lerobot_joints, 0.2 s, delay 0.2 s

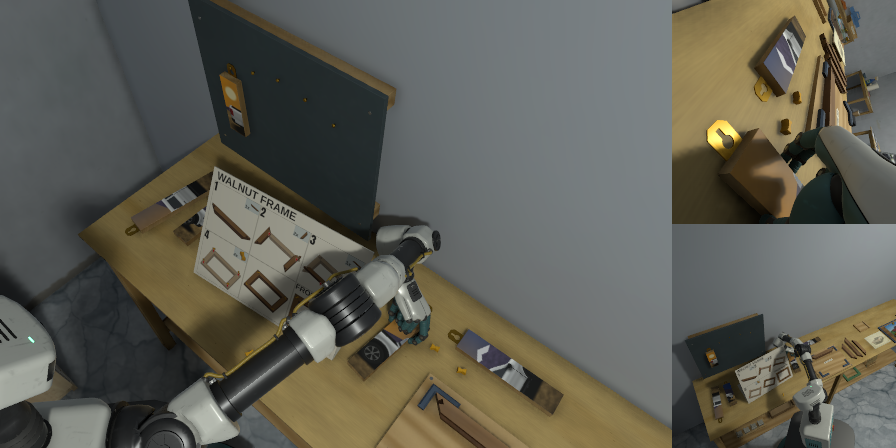R joints -50 122 48 -61 91 -77, 335 -625 17, -24 29 -93, -79 -62 1, 53, tips 16 15 124, 22 85 125, 6 81 125, -10 40 64, -21 39 57. Torso joints 194. Base. Camera -146 -404 1122, 58 -7 -81, -9 -100 2
{"j1.pos": -49.6, "j2.pos": 122.1, "j3.pos": 48.4, "j4.pos": -60.9, "j5.pos": 90.9, "j6.pos": -77.0, "grip.pos": 55, "thumb_x.pos": 16.1, "thumb_y.pos": 14.8, "thumb_z.pos": 124.2, "index_x.pos": 22.3, "index_y.pos": 85.0, "index_z.pos": 125.1, "middle_x.pos": 6.2, "middle_y.pos": 80.8, "middle_z.pos": 125.4, "ring_x.pos": -9.8, "ring_y.pos": 40.1, "ring_z.pos": 63.6, "little_x.pos": -21.3, "little_y.pos": 38.9, "little_z.pos": 57.1, "t1.pos": 193.7, "forward.pos": 0.0, "left.pos": 0.0, "turn_left.pos": 0.0}

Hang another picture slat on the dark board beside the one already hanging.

{"j1.pos": -37.1, "j2.pos": 119.5, "j3.pos": 52.2, "j4.pos": -69.4, "j5.pos": 97.0, "j6.pos": -76.2, "grip.pos": 38, "thumb_x.pos": 16.0, "thumb_y.pos": 33.8, "thumb_z.pos": 121.2, "index_x.pos": 23.5, "index_y.pos": 74.1, "index_z.pos": 125.0, "middle_x.pos": 5.8, "middle_y.pos": 63.9, "middle_z.pos": 122.3, "ring_x.pos": -9.7, "ring_y.pos": 40.1, "ring_z.pos": 58.8, "little_x.pos": -20.3, "little_y.pos": 39.9, "little_z.pos": 54.2, "t1.pos": 193.7, "forward.pos": -0.1, "left.pos": 0.1, "turn_left.pos": 0.0}
